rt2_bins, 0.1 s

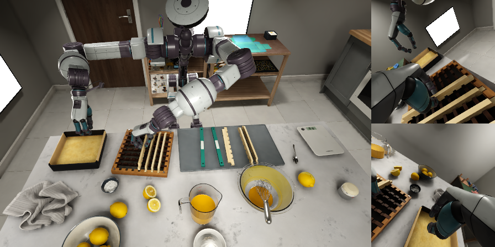R 649 -539 179, 0 -1 -100, 99 -14 0, 15, tips 21 40 153, 30 75 154, 6 76 155. L 685 -282 74, 2 -6 -100, 18 98 -5, 5, tips 21 -46 152, 30 -71 154, 6 -71 154. Base. Camera 1414 -140 913, -71 8 -70, 10 99 0

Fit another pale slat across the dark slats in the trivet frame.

0 128 128 128 128 128 128 224 128 128 128 128 128 128 128 128 128 128 128 128 128 128 126 255 128 128 128 128 128 128 128 128 128 128 128 128
